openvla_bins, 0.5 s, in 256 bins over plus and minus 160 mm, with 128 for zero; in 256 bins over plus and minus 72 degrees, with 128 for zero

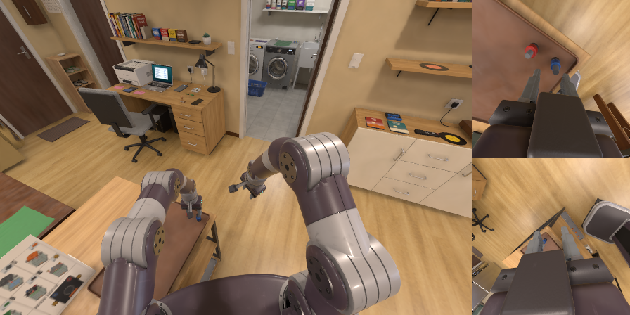R 55 144 760, -9 48 87, 58 74 -35, 40. L -215 287 925, -1 73 69, 100 1 0, 43. Base. Camera 1687, 0 -72 -69

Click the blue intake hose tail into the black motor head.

128 128 128 128 128 128 109 131 131 134 127 125 126 117 128 128 128
